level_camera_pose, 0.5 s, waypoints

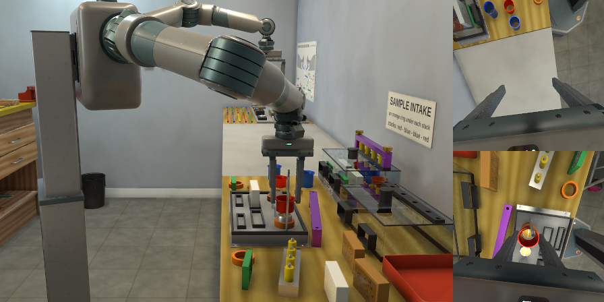R 158 377 1097, 0 100 0, -100 0 0, 54. L 168 156 1890, 0 100 0, -100 0 6, 128. Base. Camera 483, 0 22 98, 100 0 0
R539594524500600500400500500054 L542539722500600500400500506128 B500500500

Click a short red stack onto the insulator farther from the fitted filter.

R539598525500600500400500500045
